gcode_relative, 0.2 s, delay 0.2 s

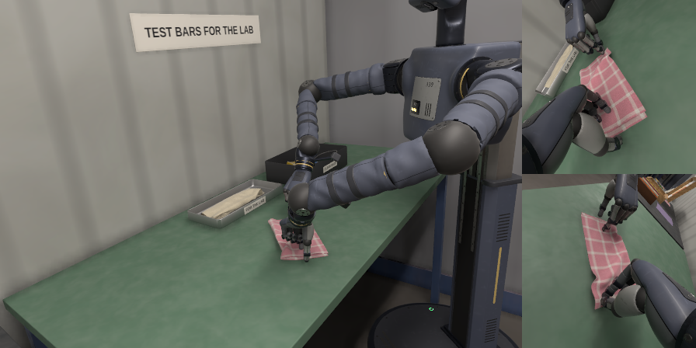R 473 -88 22, 0 1 -100, 65 76 1, 0, tips 14 40 124, 17 50 125, 7 44 66, -10 42 59, -21 40 54. L 535 128 15, 0 -2 -100, 5 100 -2, 28, tips 15 -17 124, 15 -76 126, 7 -43 74, -10 -40 66, -22 -39 60. Base. Camera 761 989 530, -14 -94 -31, -98 18 -9

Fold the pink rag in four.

T1 G91 G1 X-0.3 Y-0.3 Z-1.3
T1 M100 (middle) 0.0 0.5 -1.0
T1 M100 (ring) -0.3 1.0 -0.8
T1 M100 (little) -0.2 0.7 -1.3
T2 G91 G1 X-0.1 Y-1.7 Z-0.4 A0.0 B0.0 C0.0 S17.9
T2 M100 (thumb) -0.2 -1.2 0.0
T2 M100 (index) -0.3 2.7 0.1
